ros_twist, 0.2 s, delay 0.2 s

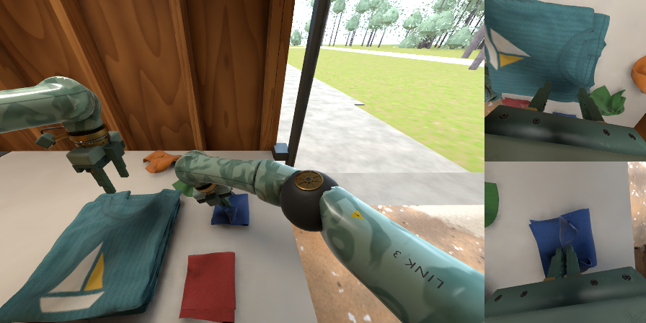R 575 57 860, 21 -32 -92, 0 -94 33, 7. L 527 336 1010, 1 1 -100, 100 0 1, 52. Base. Head 0 36. Camera 184 1 1319, 81 0 -58, 0 -100 0

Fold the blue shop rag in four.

right_twist: {linear: {x: 0.002, y: 0.015, z: 0.001}, angular: {x: 0.13, y: 0.01, z: 0.00}}
right_gripper: {position: 0.015}
left_twist: {linear: {x: 0.000, y: 0.000, z: 0.000}, angular: {x: 0.00, y: 0.00, z: 0.00}}
left_gripper: {position: 0.052}
cmd_vel: {linear: {x: 0.000, y: 0.000}, angular: {z: 0.00}}
head: {pan: 0.00, tilt: 0.00}
